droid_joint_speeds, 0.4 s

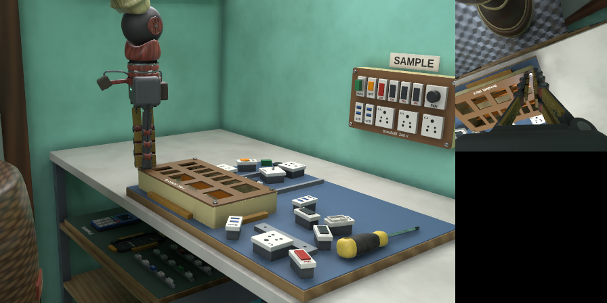R joints -36 3 38 106 0 31 30, 399 266 83, 1 1 -100, -9 100 1, 7. Torso joints 218. Camera 304 -818 380, 24 94 -25, 97 -24 2

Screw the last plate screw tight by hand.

[0.02, -0.03, 0.01, 0.04, 0.01, -0.03, 2.20, 0.96, 0.000]
